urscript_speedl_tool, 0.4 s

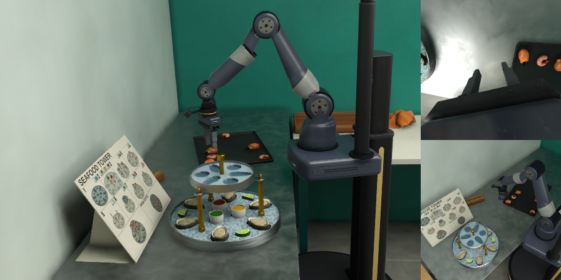R -38 614 1793, 1 100 -1, -44 1 90, 49. Base. Camera 761, -2 32 95, 100 7 0

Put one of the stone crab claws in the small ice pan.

speedl(in_tool([-0.082, 0.213, 0.148, -0.01, 0.01, -0.18]), a=5)
rq_move(141)
set_base([0.000, 0.000, 0.000])
